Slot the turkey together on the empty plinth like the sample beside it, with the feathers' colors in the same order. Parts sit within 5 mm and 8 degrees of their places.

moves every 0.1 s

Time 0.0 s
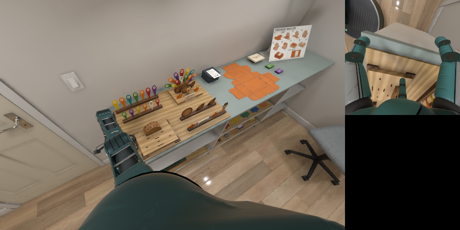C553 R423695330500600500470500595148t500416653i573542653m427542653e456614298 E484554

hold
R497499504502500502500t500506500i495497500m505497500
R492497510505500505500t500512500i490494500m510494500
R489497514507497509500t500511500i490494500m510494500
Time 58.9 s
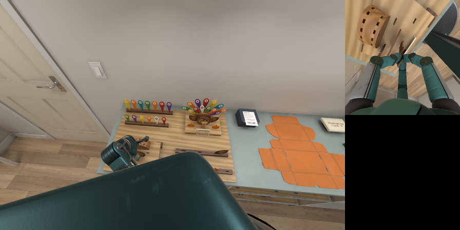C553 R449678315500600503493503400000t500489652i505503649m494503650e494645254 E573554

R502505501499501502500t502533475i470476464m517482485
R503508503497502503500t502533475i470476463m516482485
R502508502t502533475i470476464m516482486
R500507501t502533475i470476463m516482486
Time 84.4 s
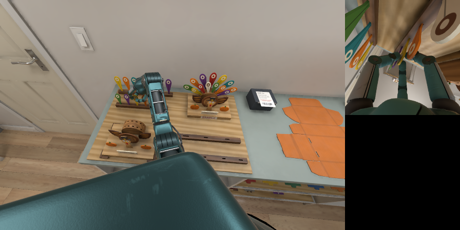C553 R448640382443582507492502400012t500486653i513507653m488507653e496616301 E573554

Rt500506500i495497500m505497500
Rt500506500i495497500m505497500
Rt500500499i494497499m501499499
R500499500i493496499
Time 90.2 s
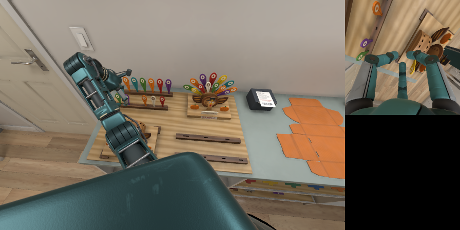C553 R441622357520598494494495400022t500480652i517510653m483510653e464596297 E573554

R552505535501500510500
R553507532502500510500
R555508528503500510500
R555508525504501510500
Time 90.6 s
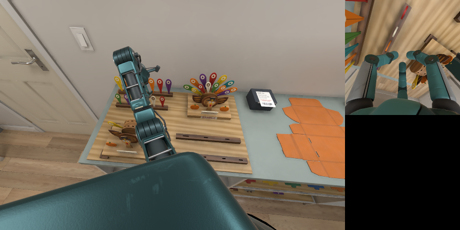C553 R466626374502600497495497400022t500480652i517510653m483510653e483602306 E573554

R551509520505501509500
R545510514505501507500
R533514508504501505500
R521517505
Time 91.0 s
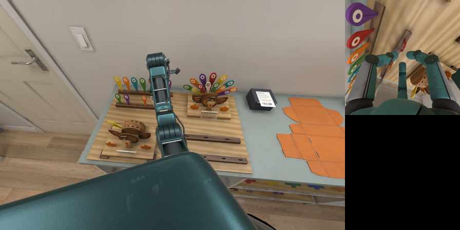C553 R483631380492600503493502400022t500480652i517510653m483510653e497609307 E573554

R510519502501500501500
R502519500
R500516499
R500513499
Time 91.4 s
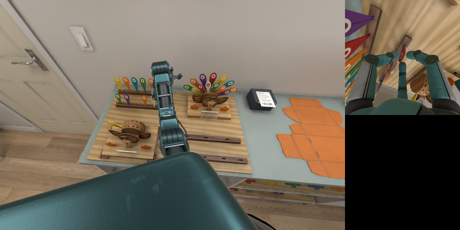C553 R485639380492600503493503400022t500480652i517510653m483510653e500613304 E573554

R500507499
hold
hold
R500501500t500503500i497498500m503499500
Rt500505500i495497500m504497500
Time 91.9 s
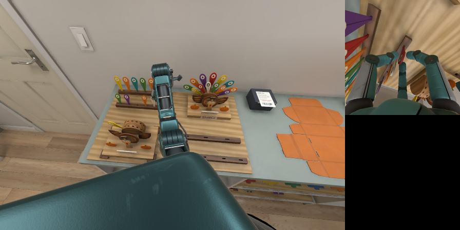C553 R485640380492600503493503400019t500482653i516509653m484509653e500614303 E573554

Rt500505500
Rt500505500i495497500m505497500
Rt500505500i495497500m505497500
Rt500505500i495497500m505497500
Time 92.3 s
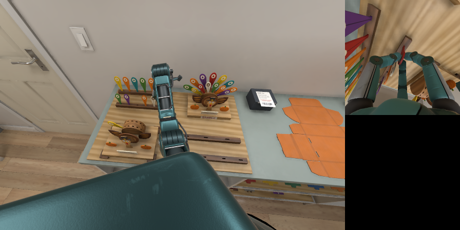C553 R485640380492600503493503400008t500487653i510506653m489506653e500614303 E573554

R500498500t500500499i497498500m505497500
R500496500t500500499i500500499m506497499
R500492500t500508497i491495495m509495495
R500488500t500522489i477486483m521488483
